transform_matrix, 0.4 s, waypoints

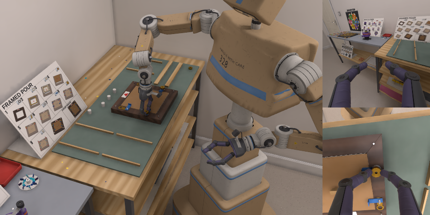R 349 -323 862, 0 0 -100, 85 53 0, 17, tips 0 -17 145, 0 17 146. L 331 180 969, 90 -33 -27, -35 -94 0, 42, tips 0 30 146, 0 -29 147. Base. Camera 968 905 1937, -40 -69 -61, -87 50 1
right matrix: -0.528 0.849 -0.001 0.349 0.849 0.528 -0.005 -0.323 -0.003 -0.004 -1.000 0.862; gripper: 0.017; thumb: 0.000 -0.017 0.145; index: 0.000 0.017 0.146
left matrix: 0.254 -0.347 0.903 0.331 -0.092 -0.938 -0.334 0.180 0.963 0.002 -0.270 0.969; gripper: 0.042; thumb: 0.000 0.030 0.146; index: 0.000 -0.029 0.147
base: 0.000 0.000 0.000

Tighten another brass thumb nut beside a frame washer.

right matrix: -0.497 0.868 -0.003 0.349 0.868 0.497 -0.004 -0.322 -0.002 -0.005 -1.000 0.862; gripper: 0.002; thumb: 0.000 0.011 0.130; index: 0.000 -0.022 0.122
left matrix: 0.254 -0.347 0.903 0.331 -0.091 -0.938 -0.335 0.180 0.963 0.003 -0.269 0.969; index: 0.000 -0.030 0.147
